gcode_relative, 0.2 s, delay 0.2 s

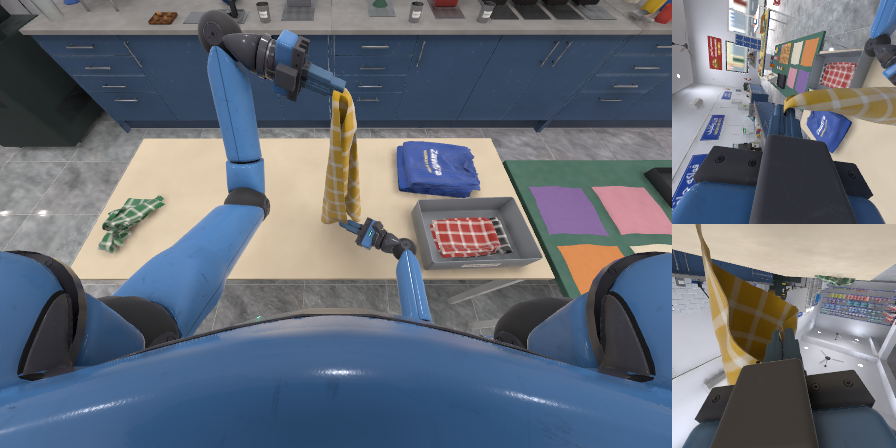R 470 -27 162, 51 85 -14, -85 46 -27, 6. L 544 -3 594, -16 -94 -31, 0 31 -95, 3. Base. Head 0 62. Camera 95 0 863, 47 0 -88, 0 -100 0

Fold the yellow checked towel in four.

T1 G91 G1 X0.0 Y0.0 Z0.0 A0.0 B0.0 C0.0 S0.0
T2 G91 G1 X0.0 Y0.0 Z0.0 A0.0 B0.0 C0.0 S4.2
